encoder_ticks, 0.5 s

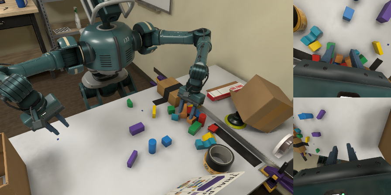R joints 108 66 -89 85 115 -104 15, 448 -362 238, -5 31 -95, 16 -94 -31, 29. L joints 101 39 -103 90 104 -74 -29, 519 152 109, 5 -20 -98, -97 -22 0, 50. Torso joints 259. Base. Camera 999 -353 744, -67 41 -63, 52 85 0
3280,2803,1034,3019,3353,863,2222,29,3200,2489,876,3069,3235,1210,1723,50,259,0,0,2048

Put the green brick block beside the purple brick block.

3281,2803,1035,3020,3353,862,2223,29,3148,2534,895,2979,3239,1228,1630,50,259,0,0,2048
